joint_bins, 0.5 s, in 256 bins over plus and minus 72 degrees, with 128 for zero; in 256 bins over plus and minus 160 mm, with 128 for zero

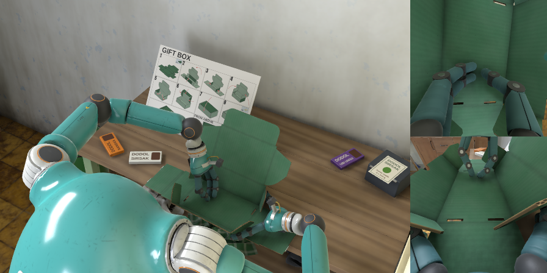R joints 38 56 -20 94 122 -63 5, 468 -163 776, 5 93 -37, 100 -3 4, 126, tips 0 -102 126, 12 102 129, -12 102 129. L joints 100 44 -78 93 101 -64 68, 469 -25 786, -18 -38 -91, -98 0 19, 8, tips 0 13 145, 12 -12 146, -12 -12 146. Torso joints 395. Base. Camera -532 -623 2032, 65 40 -65, 52 -85 0

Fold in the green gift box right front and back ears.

129 127 127 128 127 129 129 255 128 128 128 128 128 128 128 126 129 128 128 128 128 128 128 128 26 128 128 128 128 128 128 128 128 128 128 128 128 128
